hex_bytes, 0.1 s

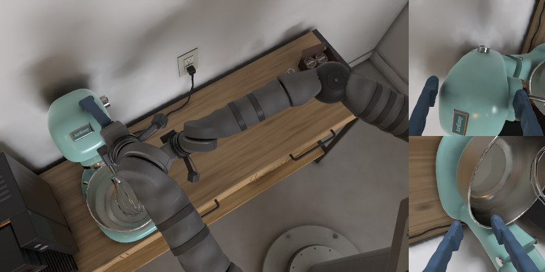R -150 1032 356, -58 81 3, -63 -43 -65, 48. L -233 779 347, -52 61 60, 32 79 -53, 124. Camera 1255, 1 92 39, 100 -1 0

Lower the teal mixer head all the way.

76F7F88007AC7B27DA9CD7FF81C803800800800000
